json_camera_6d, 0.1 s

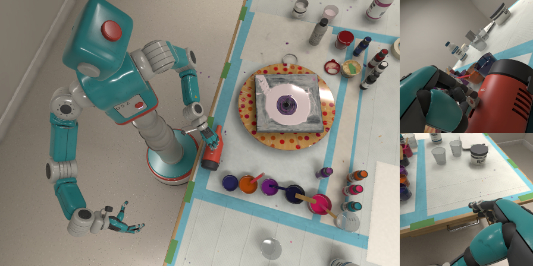R -208 259 846, 51 -37 78, 56 83 2, 63, tips 10 -13 78, 13 75 80, 2 76 79, -8 76 77, -18 74 63. L 46 60 1025, 26 67 70, -53 -50 68, 0, tips 14 -29 53, 11 -33 83, 4 -29 49, -7 -26 44, -15 -25 39. Camera 1073, -8 -31 -95
{"right": {"position": [-0.208, 0.259, 0.846], "rotation": [0.647, -0.428, -0.631, 0.563, 0.827, 0.016], "gripper": 0.063, "thumb": [0.010, -0.013, 0.078], "index": [0.013, 0.075, 0.080], "middle": [0.002, 0.076, 0.079], "ring": [-0.008, 0.076, 0.077], "little": [-0.018, 0.074, 0.063]}, "left": {"position": [0.046, 0.060, 1.025], "rotation": [-0.804, 0.550, -0.225, -0.534, -0.503, 0.679], "gripper": 0.000, "thumb": [0.014, -0.029, 0.053], "index": [0.011, -0.033, 0.083], "middle": [0.004, -0.029, 0.049], "ring": [-0.007, -0.026, 0.044], "little": [-0.015, -0.025, 0.039]}}

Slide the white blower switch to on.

{"right": {"position": [-0.208, 0.260, 0.846], "rotation": [0.648, -0.428, -0.630, 0.562, 0.827, 0.017], "gripper": 0.063, "thumb": [0.010, -0.014, 0.078], "index": [0.013, 0.077, 0.079], "middle": [0.002, 0.076, 0.078], "ring": [-0.008, 0.076, 0.077], "little": [-0.018, 0.074, 0.063]}, "left": {"position": [0.048, 0.060, 1.031], "rotation": [-0.802, 0.553, -0.225, -0.539, -0.509, 0.671], "gripper": 0.000, "thumb": [0.014, -0.030, 0.054], "index": [0.012, -0.030, 0.082], "middle": [0.004, -0.029, 0.050], "ring": [-0.007, -0.026, 0.044], "little": [-0.014, -0.025, 0.040]}}
